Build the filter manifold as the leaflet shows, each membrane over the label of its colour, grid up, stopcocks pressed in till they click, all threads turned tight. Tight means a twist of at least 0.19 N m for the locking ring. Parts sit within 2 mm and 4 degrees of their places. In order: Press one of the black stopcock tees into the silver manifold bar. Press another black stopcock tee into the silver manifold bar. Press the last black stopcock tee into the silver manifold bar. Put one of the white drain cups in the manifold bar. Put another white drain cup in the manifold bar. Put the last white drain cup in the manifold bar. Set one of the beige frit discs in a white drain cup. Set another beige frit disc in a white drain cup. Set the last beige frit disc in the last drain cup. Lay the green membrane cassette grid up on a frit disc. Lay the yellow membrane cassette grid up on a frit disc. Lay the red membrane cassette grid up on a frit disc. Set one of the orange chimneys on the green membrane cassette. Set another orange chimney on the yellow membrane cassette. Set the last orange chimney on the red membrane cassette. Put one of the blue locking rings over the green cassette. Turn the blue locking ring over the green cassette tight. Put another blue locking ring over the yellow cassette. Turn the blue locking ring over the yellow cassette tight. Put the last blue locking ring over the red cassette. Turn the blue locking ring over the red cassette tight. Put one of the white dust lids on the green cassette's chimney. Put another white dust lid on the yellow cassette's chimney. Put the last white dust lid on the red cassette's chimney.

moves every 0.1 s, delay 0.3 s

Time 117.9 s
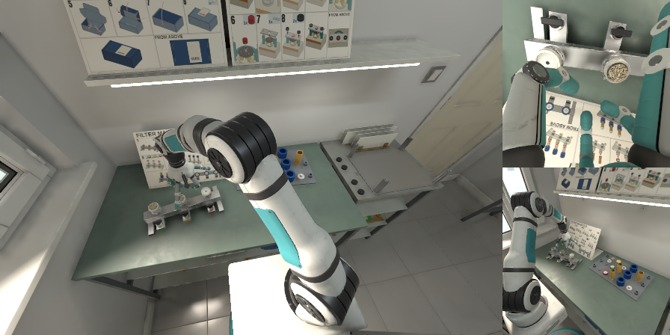C548 R437664374500600500409500543041t500472633i611464631m517523633r484523633l388464629e502552312

R536491538500505500500
R536491539500506500500
R536491539501506500500
R537491538501507499500
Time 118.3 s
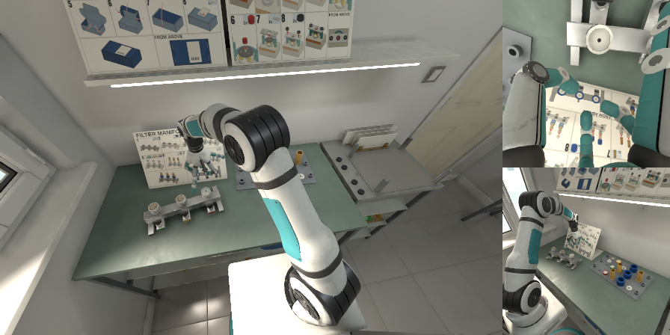C548 R452661391500600500412499547040t500472633i611464631m517523633r484523633l388464629e509552318

R536491538500508499500
R536492539500509500500
R536492539501510500500
R536493538501511500500
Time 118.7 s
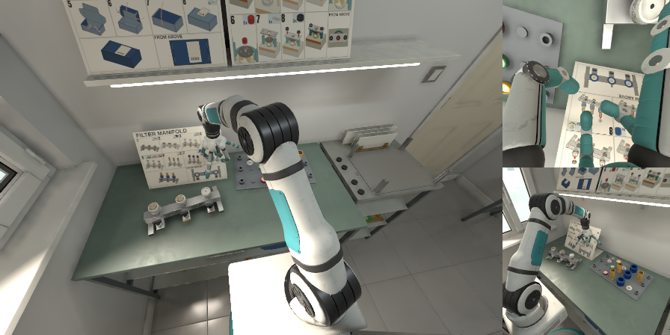C548 R467657408500600500417500555040t500472633i611464631m517523633r484523633l388464629e514555325

R534495536500511500500
R531501533500511500500
R527511529501510500500
R524522526501510500500
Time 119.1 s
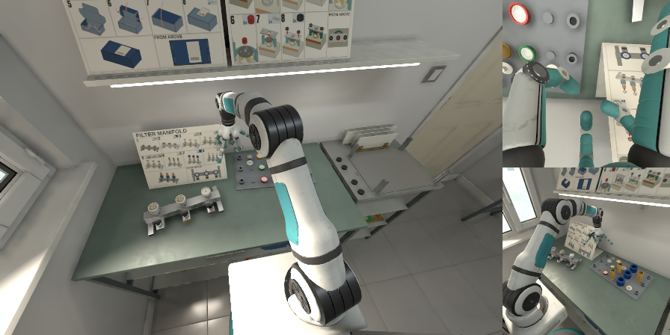C548 R484654427500600500428500569040t500472633i611464631m517523633r484523633l388464629e521563336

R524531525500510500500
R523536524500510500500
R522535522501509500500
R518528518501508500500
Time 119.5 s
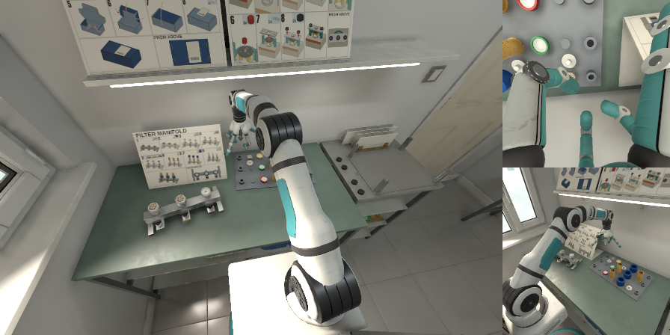C548 R495663439500600500439500579040t500472633i611464631m517523633r484523633l388464629e524574345

R513519513501506500500
R508511507501503500500
R504504502
hold
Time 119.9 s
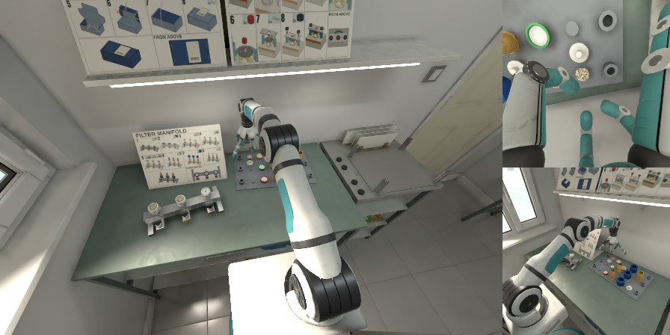C548 R501675447500600500448500586040t500472633i611464631m517523633r484523633l388464629e526585350

hold
hold
R502508499
R502518498
R502528498
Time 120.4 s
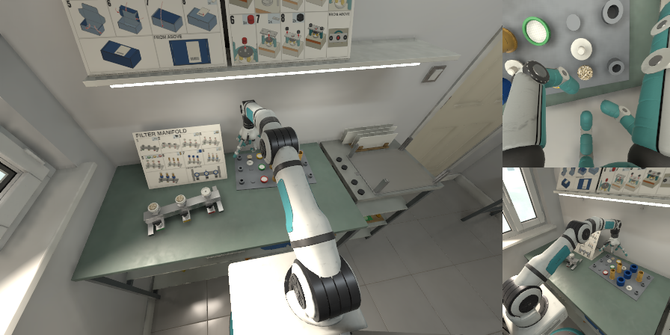C548 R503678448500600500450500586040t500472633i611464631m517523633r484523633l388464629e527588352

R502532498
R502530498
R501524498500501500500
R501517499
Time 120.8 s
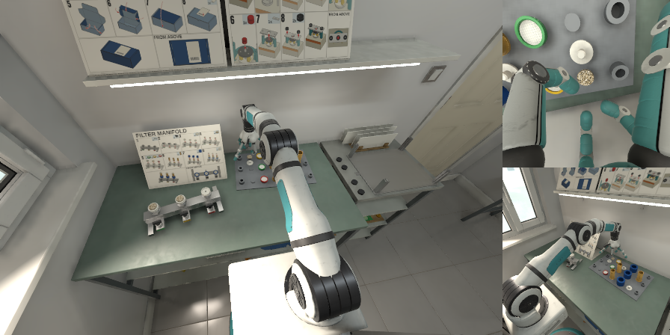C548 R503687448500600500450500586040t500472633i611464631m517523633r484523633l388464629e526593354

R501513499
R501506499
hold
hold
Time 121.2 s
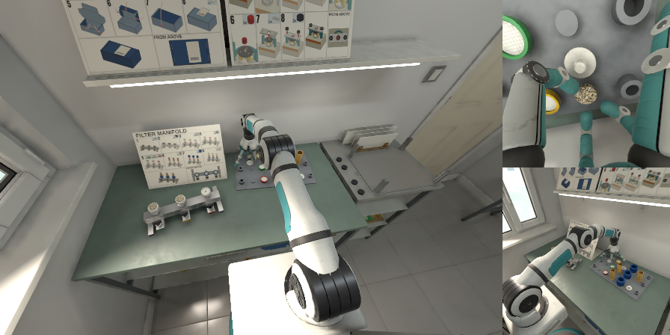C548 R503696448500600500450500587040t500472633i611464631m517523633r484523633l388464629e526597355

Rt500502500i502499498m499499500r501498500
Rt500505500m497496500r503495500
Rt500505500m497496500
Rt500505500m497496500r503496500
Rt500504500m497496500r503496500
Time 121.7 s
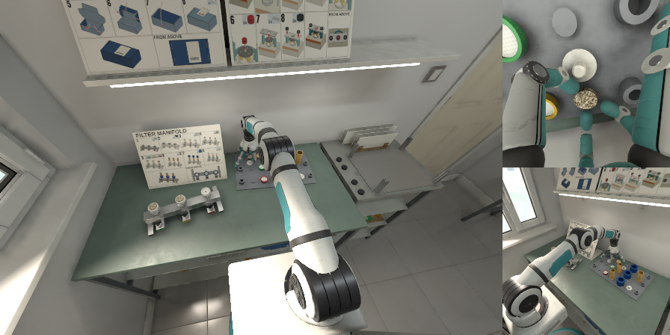C548 R503698448500600500450500587039t500473633i611464631m516522633r484522633l388464629e526598355

Rt500504500m497496500r503496500
Rt500500499m499499499r501499499
Rt500502498i499500501m499498498r502498498l502500501
Rt500503497i496501504m498498497r502497497l506502505
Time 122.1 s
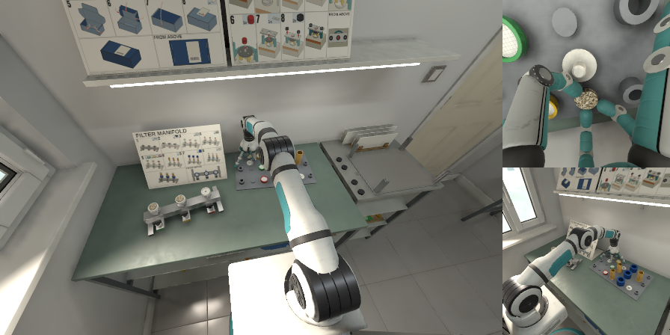C548 R503698448500600500450500587028t500478633i612463630m513518633r487518633l388464629e526598355

Ri493502506l506502505
Rt500504498i493503506m498498499l506502505
Ri494502505l506502505
Ri494502504m499497499l506502504
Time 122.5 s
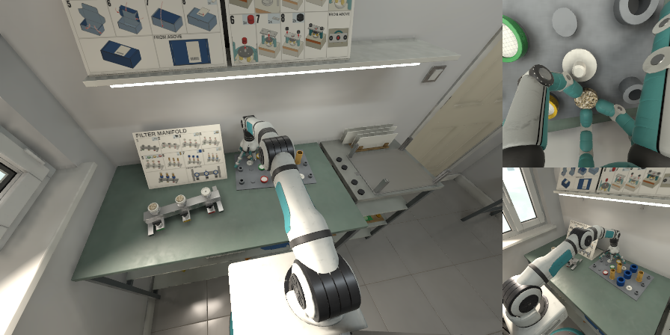C548 R503698448500600500450500587026t500479632i610464632m512517632r488517633l391465632e526598355

Rl506502504
R501496499i497501502l506502504
R501492499i495502503l505502503
R501488499l505502503
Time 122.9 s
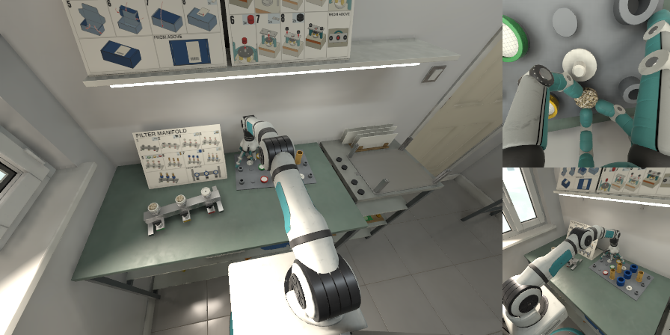C548 R503698448500600500450500587026t500479632i602467638m512517632r488517632l398467638e526598355

R501485497
R499481492500499501500t500502498i498501501r501498499l501500501
R497478485i500500499l498499499
R493480472500498500500i502499499l497499498
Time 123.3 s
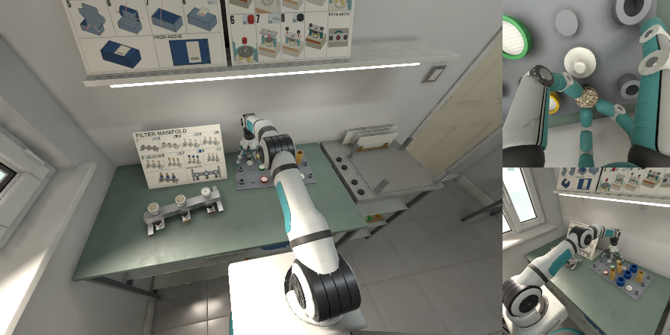C548 R503695448500600500450500587026t500479633i597469641m513517633r488517632l404469642e526597354

R489482461500497500500t500502499i503499498l497499498
R485483454500497500500
R483483452499496500500
R482483452499496500500
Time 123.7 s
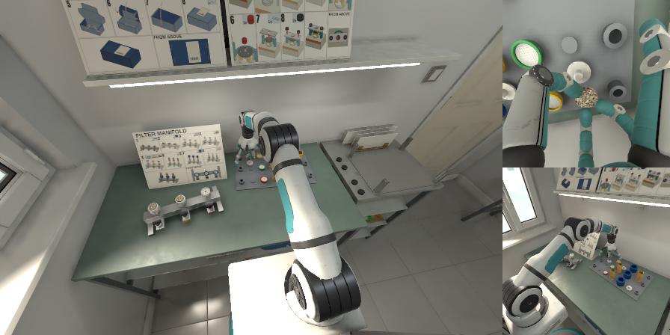C548 R500687439500600500448500586026t500479632i597469641m513517633r488517632l403469641e526584350

R481483453499497500500t500503498
R478483454499497500500t500504498i499500501l501500501
R476483455499496500500i497501502m498497498l503501502
R473483457500496500500t500503498
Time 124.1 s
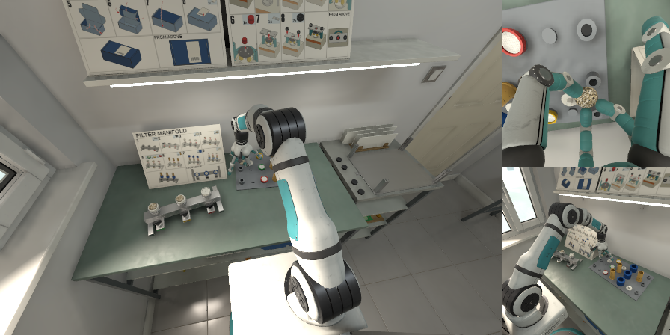C548 R491679416500600501443499582026t500479633i598468640m513517633r488516632l402468640e522561335

R471483458500496500500i499500501m499497498l501500501
R469483459499496500500i501500499m499498498l499500499
R467483461499497500500i502499499l498499499
R465484463499497500500m499497498
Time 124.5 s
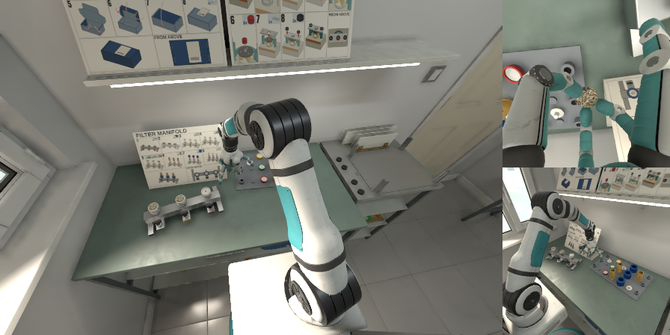C548 R480672398500600501439499579026t500479633i596469642m513517633r488516633l404469642e519551323

R465484464499496501500r501499500
R466485468500496501500
R469487472500497500500l500500499
R476490478499498500500i501500499r501498499
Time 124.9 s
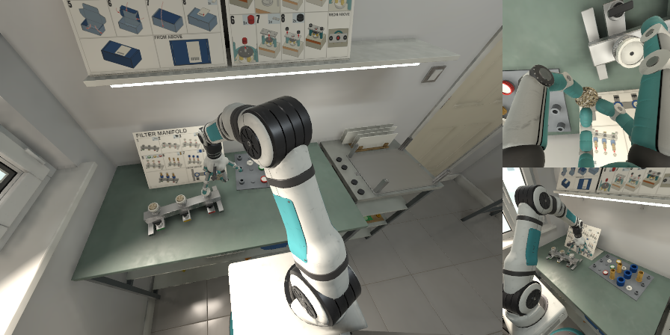C548 R464665382500600500434500576026t500479633i598468640m513517632r488517633l402468640e516546313

R484492485
R493495493500499501500
hold
hold
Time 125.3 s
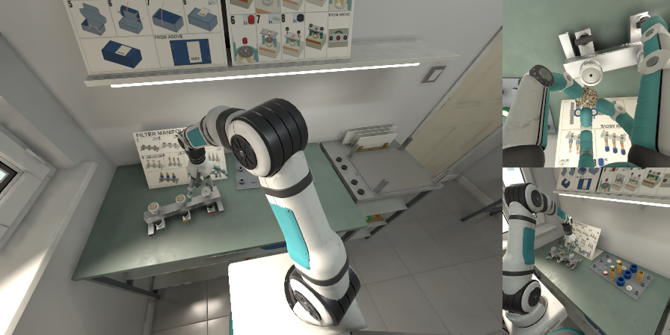C548 R454661373500600500432500573026t500479632i598468640m513517632r488517633l402468640e513545309

hold
R502511499t500502499m498498499r501498498l499500500
R502522499
R502525499
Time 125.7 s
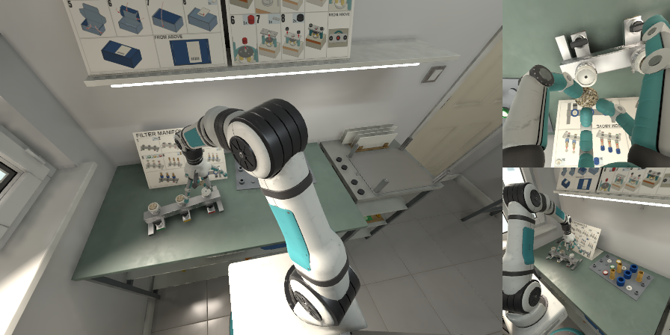C548 R453661372500600500432500573026t500479632i599468639m513517632r488517633l402468640e513544308

R501522499
R501517499
R502512499
R502508499
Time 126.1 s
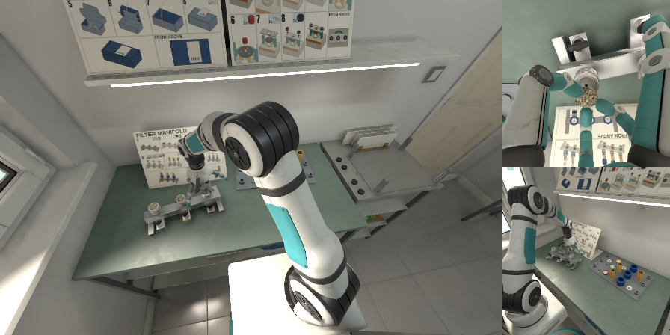C548 R453669372500600500432500573026t500479633i599468639m513516633r487517633l401468639e510547311

R501507499
hold
hold
hold
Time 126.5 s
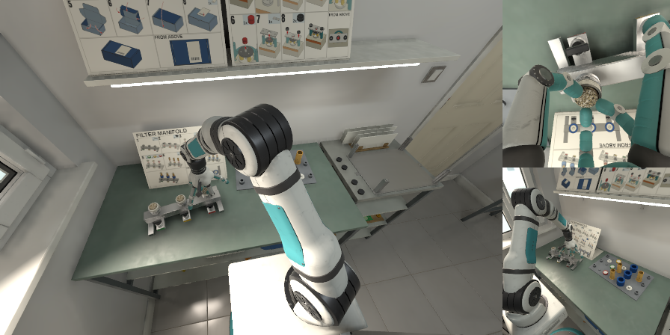C548 R453675372500600500432500573026t500479633i599468639m513516633r487517633l401468639e508549313

Rt500501499m499499499r501499499
Rt500500501m500499500r500499500
Rt500499500m500501500r500501500
Rm501501500r499501500
Rt500498500m501502500r499502500
Rt500498500
Rt500494500i501500499m503504500r497504500l499500499
Rt500492500i507498495m504505500r496505500l493498495
Rt500495500i509497494l491497493
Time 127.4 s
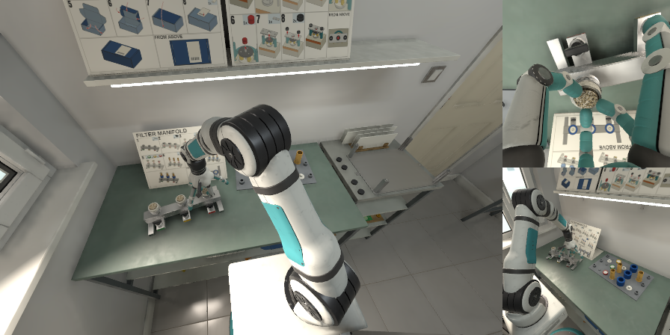C548 R453676372500600500432500573028t500478632i599468639m513517632r487518632l401468640e508549313

Ri510497493l490497493
Ri507498494m500501500
Rt500501500m500501500l496498496
Ri502499498l498499498
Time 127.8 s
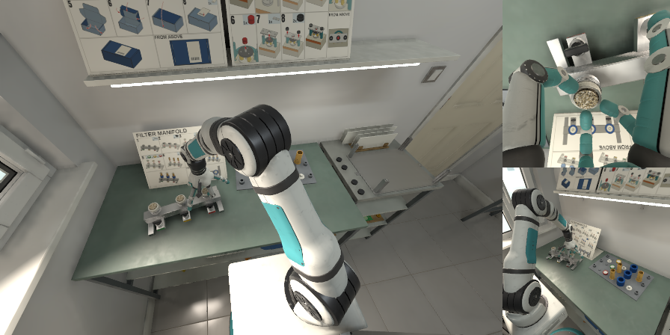C548 R453676372500600500432500573041t500470632i605466636m517522632r484522632l396466636e508549313

Ri502499498l498499498
R501495499
R501488499
R502485499l499500499
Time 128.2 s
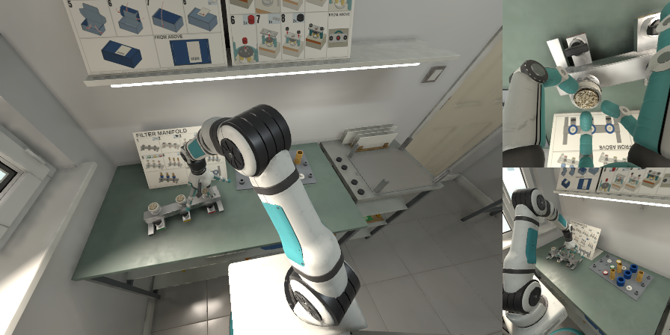C548 R453676372500600500432500573042t500471632i612464630m517523632r483523632l390464632e508549313

R502485499
R501490500
R501498500
R501504499
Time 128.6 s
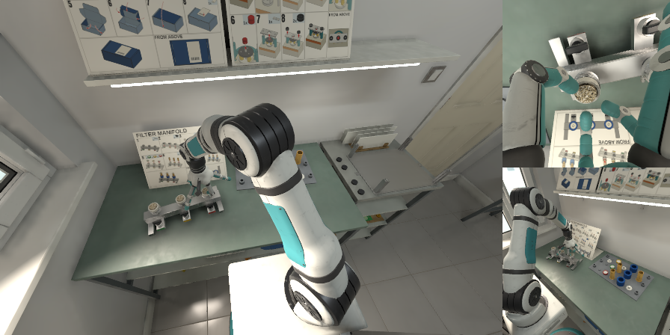C548 R453671371500600500432500573042t500471632i613464629m517523633r483523632l387463629e510547311

hold
hold
hold
Rt500497502i499500501m501502502r499502502l501500501
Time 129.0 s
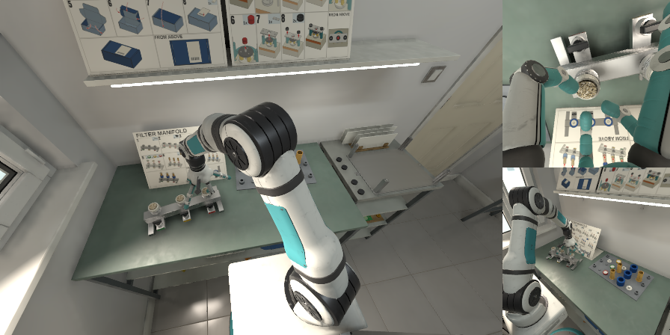C548 R453671372500600500432500573042t500471632i613463629m517523633r483523632l387463629e510548312

Rt500485511i493502506m509512511r491513511l508502506
Rt500466516i483505513m522530517r478531517l517506513
Rt500454512i477508515m530542511r470542511l523508515
Rt500460503i480507511m526536502r474536502l520507511
Rt500472498i487504506
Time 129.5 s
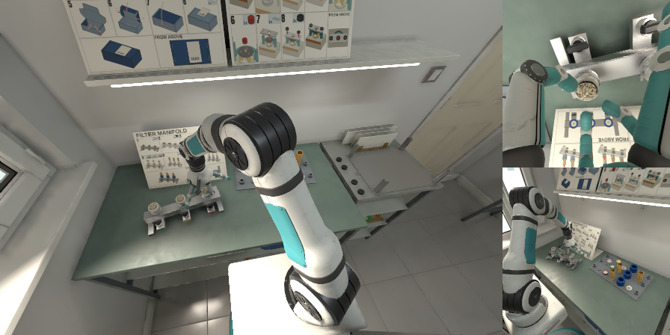C548 R453671372500600500432500573051t500466637i611464631m520527637r480527637l389464631e510548312

hold
Rm502503499
hold
hold
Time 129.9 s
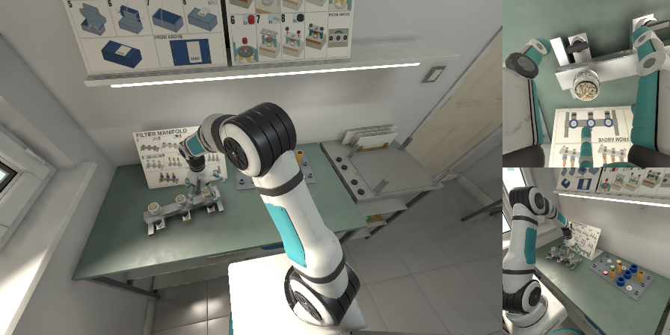C548 R453671372500600500432500573155t500416648i588472645m551570647r449570647l413472646e510548311

R506492503500502500500t500506500i496502500m498497500r502497500l504501500
R512487507500504500500t500510500i493503500m496494500r504494500l508502500
R519486514500507500500t500511500i491503500m494492500r506492500l510503500
R526490519500510500500t500509500i490503500m494492500r506492500l510503500
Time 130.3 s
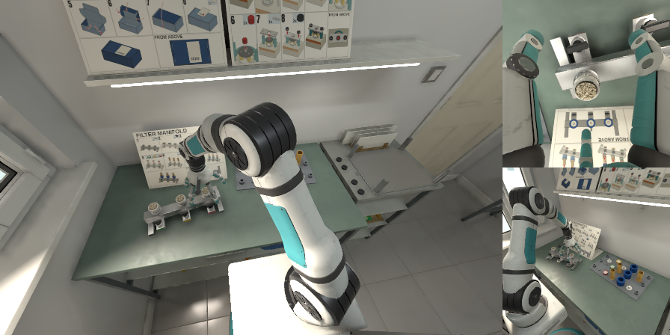C548 R453671372500600500432500573158t500410647i585472646m553572647r448572647l415472646e510547311

R532495525500512500500t500507500i490503500m494492500r506492500l510503500
R536499527500514500500t500505500i490503500m494491500r506492500l510503500
R538501528500514500500t500505500i489503500m493491500r506491500l510503500
R538502528500514499500t500505500i489503500m493491500r507491500l510504500
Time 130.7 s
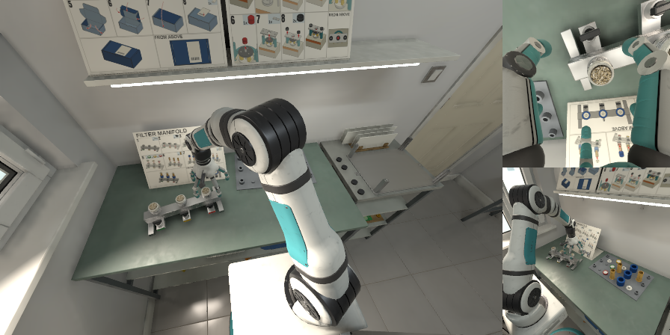C548 R460666378500600500439500579140t500423647i575476647m546564647r454563647l426476647e514546312

R538502529500514499500t500507500i489504500m493491500r507491500l511504500
R537503529501515500500t500508500i489504500m493491500r507491500l511504500
R537503528501515500500t500508500i489504500m493491500r507491500l511503500
R538503528501514500500t500508500i489503500m493491500r507491500l511503500
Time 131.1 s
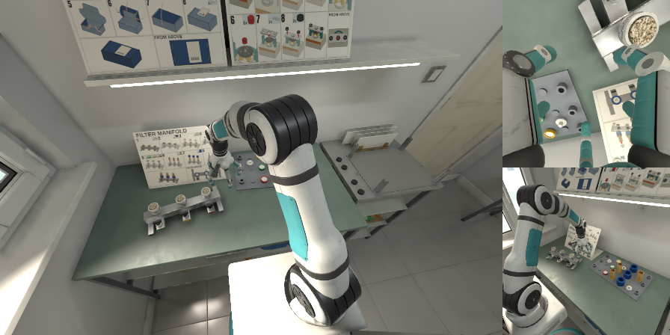C548 R476667390500600499457501590118t500430647i562480647m538553647r461553647l438480646e519547318

R538503529500514500500t500508500i489503500m493490500r507490500l511504500
R538503529500514500500t500508500i489504500m493490500r507490500l511504500
R537503529500515499500t500509500i489504500m493490500r507490500l511504500
R537503528501515499500t500510500i495502500m497495500r503495500l505501500
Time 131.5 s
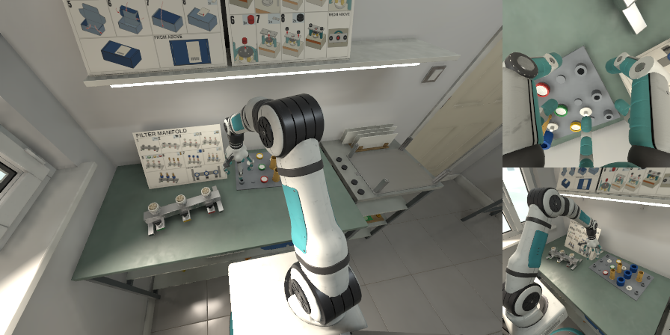C548 R491668403500600500478500598094t500440647i549484647m530542647r470542647l451484647e525550324

R536503527501514500500t500511500i495501500m497496500r503495500l505501500
R535504526500513500500t500511500i497501500l503501500
R530509522500511500500t500506500
R523513517501508500500t500506500
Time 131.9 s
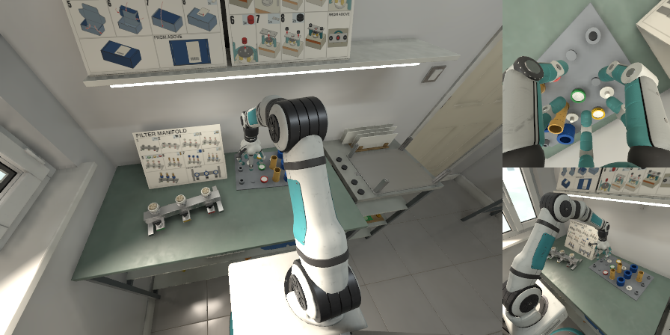C548 R507670416500600500500500600069t500451647i537488647m523531647r477532647l463488647e530555331

R515514510501505500500t500504499i495502499m497496499r503496499l505502499
R508513505501503500500i499500500m500499500r500500499l501500500
R504507502r500501500
Ri502499500m501501500r499502500
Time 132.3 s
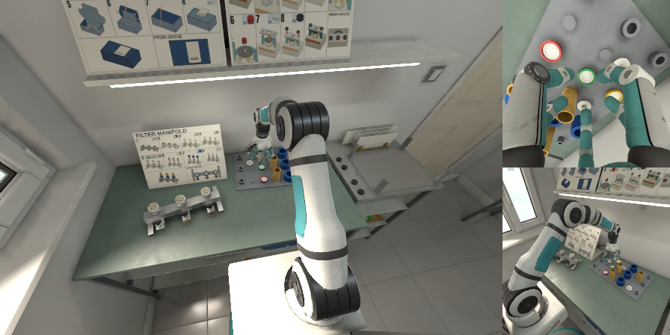C548 R519674425500600499516501599058t500461647i534489647m521529647r479529647l465489647e535561338

R501499499500500500500l499500500
Ri501500500
R501501499
R500510498
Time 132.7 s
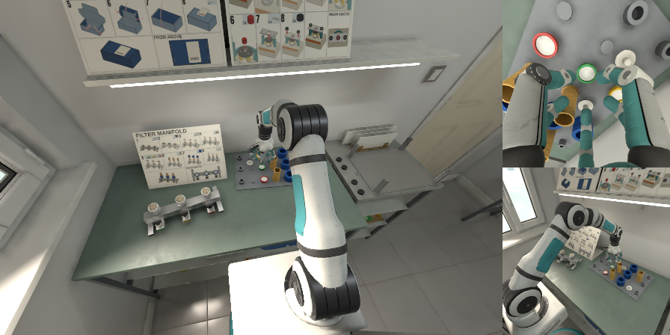C548 R522678427500600500519500598055t500464646i534489646m521528647r479529646l467489646e536563340

R499520498
R499530499500500499500
R500534499
R500529499
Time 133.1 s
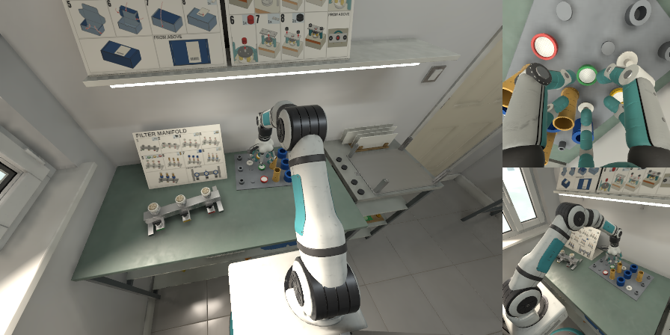C548 R521681427500600500519500598055t500464646i534489646m521528647r479529646l466489646e536564341

R501519499
R501509499
hold
hold
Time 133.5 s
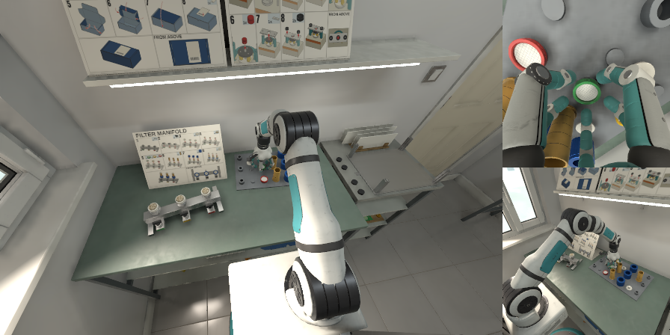C548 R521694427501600500519500598055t500464646i534489646m521529647r479529646l466489646e534571345

R501499499t500501500i499500500m499499500r501499500l501500500
Rt500504500i496501500m497496500r502496500l504501500
hold
Rt500504500i496501500m497496500r503496500l504501500
Rt500504500i496502500m497496500r503497500l504501500
Rt500504500i496502500m497496500r503497500l504502500
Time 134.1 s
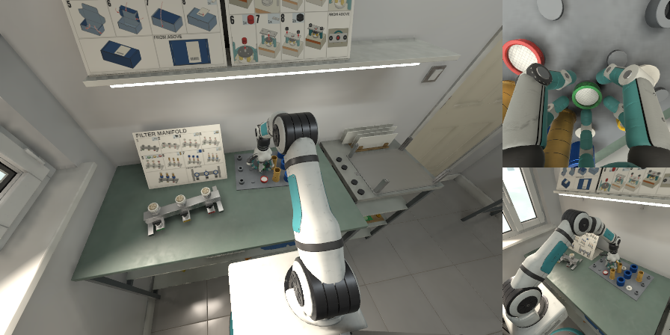C548 R521696427501600500519500598052t500466646i533489646m520527647r480528646l467489646e534572346

Rt500504500i496502500m497496500r503496500l504502500
Rt500504500i496501500m497496500l504502500
Rt500499500i495501500m500500499r501498500l500499500
Rt500502499i497501499m497496498r502497499l504501499
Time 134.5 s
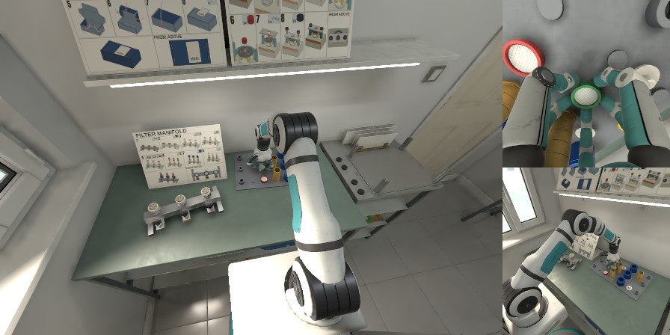C548 R521696427501600500519500598041t500471646i528491646m516523647r483523646l472491646e534572346

Rt500505498i494502497m495494497r504494497l507502497
Ri495502497r504495497
hold
Ri495501498
hold
R501498499
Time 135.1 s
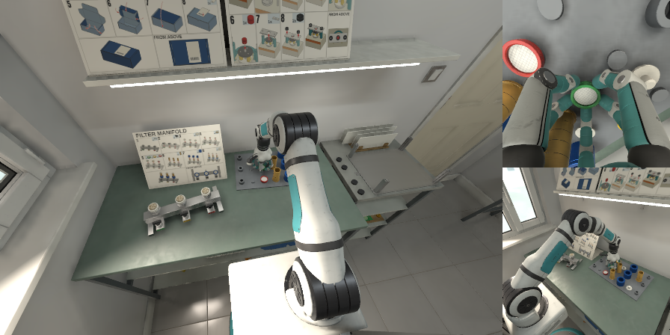C548 R521696427501600500519500598037t500472646i526492646m515521647r484521646l474491647e534572346

R500490499
R499481498
R492477493500498500500
R483479488500496500500
R471482482500493500500
R463485476500491500500
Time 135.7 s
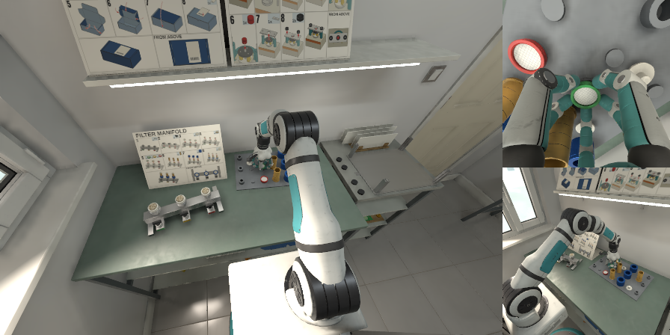C548 R521692427501600500519500598037t500472646i526492646m515521647r485521646l474491647e534570345

R458486473500491501500m497494497l506503497
R457486472499491501500
R457486472499490500500
R457486472500490500500
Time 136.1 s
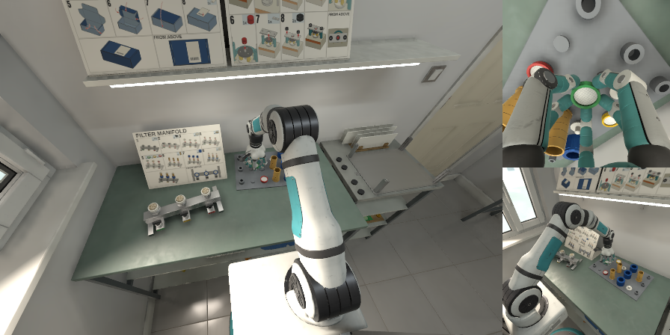C548 R509685419501600500510500600037t500472646i526492646m515521647r485521646l474491647e529563338

R457486472500490501500
R457485472500490501500
R457485472499490500500
R457485472499490500500m496495498r502495498l506501498
